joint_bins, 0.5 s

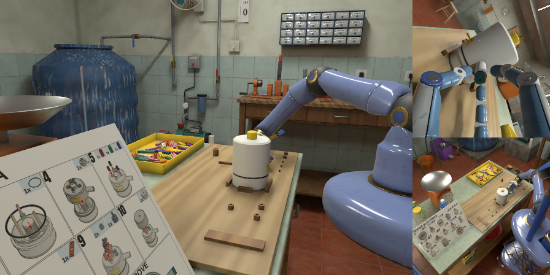R joints 35 75 20 70 36 109 -83, 470 8 79, -41 91 -1, 79 36 50, 34, tips 0 -25 146, 22 12 147, -22 12 147. Torso joints 489. Base. Camera 3 851 371, 60 -76 -25, -78 -62 1

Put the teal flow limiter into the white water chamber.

155 144 178 82 97 152 176 61 128 128 128 128 128 128 128 128 128 127 128 128 128
